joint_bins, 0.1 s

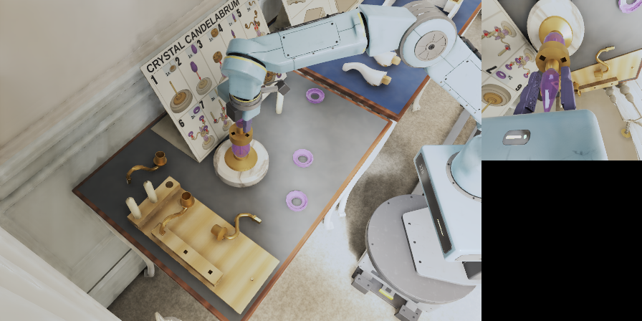R joints 12 46 21 60 -42 91 -59, 696 -26 182, 1 0 -100, -63 78 0, 34. Torso joints 424. Camera 708 526 878, 0 -55 -84, -100 1 -1

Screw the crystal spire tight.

132 128 135 130 124 127 90 119 128
